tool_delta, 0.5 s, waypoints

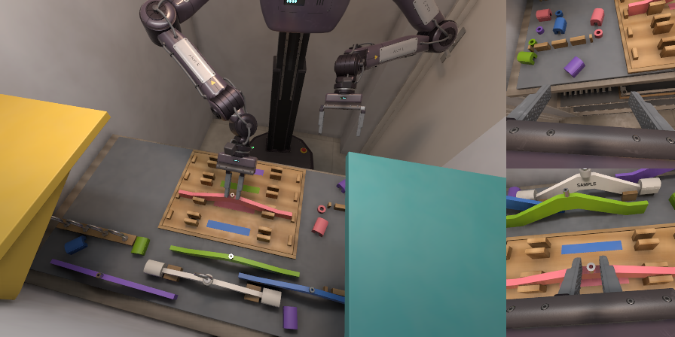R -66 624 309, -16 67 -73, -98 0 22, 24. L 288 586 525, -6 71 -70, -92 24 32, 110. Base. Camera 1595, 0 84 54, 100 1 0

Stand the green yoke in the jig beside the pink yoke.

R503493466500501526500 L500500500 B500500500
